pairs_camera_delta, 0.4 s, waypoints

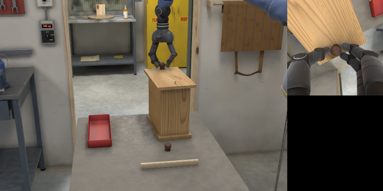R 98 -165 1894, 2 95 33, -93 -11 36, 29, tips 0 -26 176, 15 26 178, -15 25 178. Base. Camera 797, -1 -94 -34

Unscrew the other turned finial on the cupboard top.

position x=+0 y=+0 z=+0 rotation rx=-0.2 ry=-1.8 rz=-0.5 grip=-9 thumb thumb_x=+0 thumb_y=+2 thumb_z=+0 index index_x=+0 index_y=-5 index_z=+0 middle middle_x=+0 middle_y=-8 middle_z=+0 | base forward=+0 left=+0 turn_left=+0.0
